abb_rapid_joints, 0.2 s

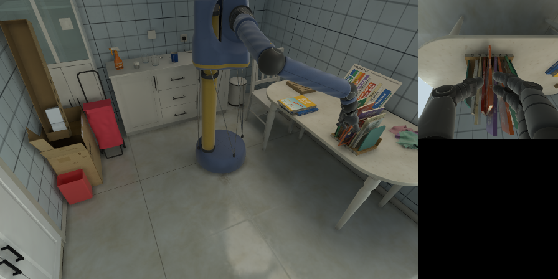R joints 65 84 -84 90 -38 14 -14, 747 -686 947, 49 34 -80, -43 90 12, 19, tips 0 -21 176, 15 19 178, -15 21 178. Torso joints 816. Base. Camera -89 -1807 1754, -2 77 -64, 100 3 1
MoveAbsJ [65.2,83.7,-84.2,90.2,-38.5,13.9,-14.2], vmax, fine, tool0;
g_MoveTo 18.6;
Set_thumb [0.0,-20.9,176.1];
Set_index [15.2,19.2,177.7];
Set_middle [-15.2,21.1,177.6];
Set_torso [816.5];
Set_base [0.0,0.0,0.0];

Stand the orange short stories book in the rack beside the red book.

MoveAbsJ [59.0,85.8,-86.4,91.7,-23.3,14.7,-14.6], vmax, fine, tool0;
g_MoveTo 11.8;
Set_thumb [0.0,-16.9,176.1];
Set_index [15.2,15.2,177.7];
Set_middle [-15.2,17.1,177.6];
